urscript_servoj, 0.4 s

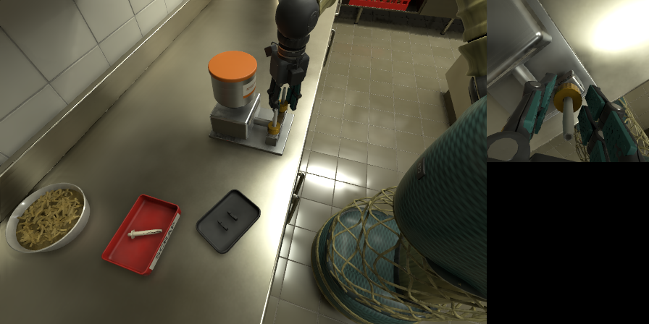R joints 138 31 55 119 124 68 -63, 590 -52 86, 0 0 -100, -75 -66 0, 42. Torso joints 455. Camera 483 461 536, 24 -51 -83, -92 -39 -2
servoj([2.4036, 0.5372, 0.9544, 2.0803, 2.1601, 1.1784, -1.0934])
rq_move(160)
set_torso([0.455])

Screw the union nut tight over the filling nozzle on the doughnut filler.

servoj([2.2878, 0.5987, 1.0946, 2.0842, 2.0684, 1.2833, -1.9246])
